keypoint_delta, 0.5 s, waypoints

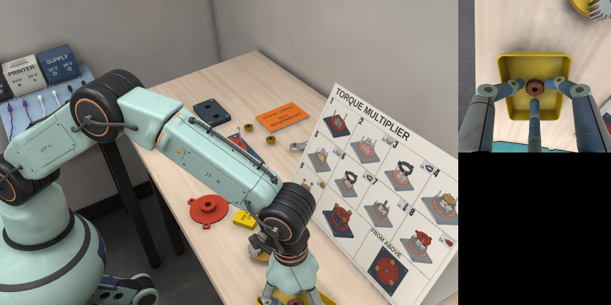R 24 764 478, 1 100 0, 97 -1 25, 38, tips 0 -27 147, 24 13 146, -23 14 146. Base. Camera 791, -8 62 78, 99 14 0

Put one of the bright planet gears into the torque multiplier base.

R494426519496501497504501501t500498500i501501500m498501500 B500500500
